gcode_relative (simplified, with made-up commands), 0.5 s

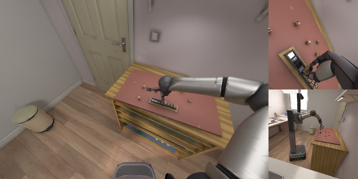R 499 -190 937, -22 -9 -97, 91 -37 -17, 8, tips 13 24 104, 13 53 105, 6 37 57, -8 35 50. Base. Head 0 48. Camera 130 -2 1432, 67 0 -74, 0 -100 0

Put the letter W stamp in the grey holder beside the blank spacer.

G91 G1 X0.8 Y0.9 Z-8.9 A-0.5 B-0.5 C0.0 S0.0
M100 (thumb) 0.7 7.0 -2.8
M100 (index) 0.9 -5.8 -2.4
M100 (middle) 0.1 -0.1 -2.0
M100 (ring) 0.0 0.8 -2.0
